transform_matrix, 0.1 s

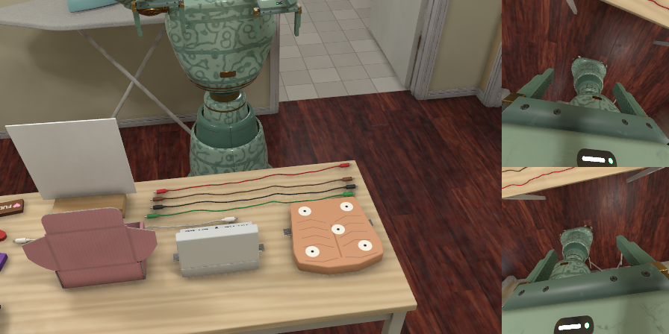R 419 -214 424, 0 0 -100, 0 -100 0, 110. L 392 128 357, 0 0 -100, 0 -100 0, 110. Base. Camera 1799 -204 1080, -74 13 -66, 19 98 -2
right matrix: 1.000 0.001 0.003 0.419 0.001 -1.000 0.000 -0.214 0.003 0.000 -1.000 0.424; gripper: 0.110
left matrix: 1.000 0.001 0.002 0.392 0.001 -1.000 0.002 0.128 0.002 -0.002 -1.000 0.357; gripper: 0.110
base: 0.000 0.000 0.000

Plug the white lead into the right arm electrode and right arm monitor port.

right matrix: 1.000 0.000 0.003 0.419 0.000 -1.000 -0.001 -0.214 0.003 0.001 -1.000 0.424
base: 0.003 0.000 -0.004
